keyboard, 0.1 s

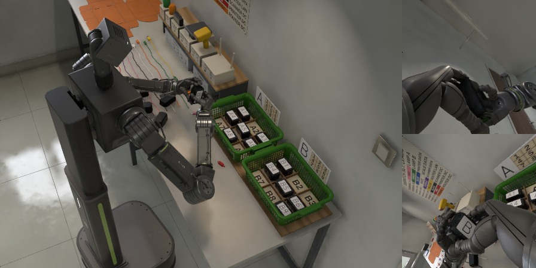R 5 1306 1457, -59 0 81, 78 26 57, 44, tips 13 11 105, 17 67 105, 3 67 106, -11 67 102, -23 72 92. L -11 1308 1468, 60 3 -80, -22 97 -13, 81, tips 12 16 100, 18 -88 104, 4 -88 105, -11 -87 102, -23 -80 90. Base. Camera 2370, 1 73 68, 100 -1 0

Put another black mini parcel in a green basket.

R> d9 f2 s7 k1 l1 x15 little 0 1 0 L> a2 f2 w7 q1 j1 x1 thumb 0 -2 1 little 0 -3 -2
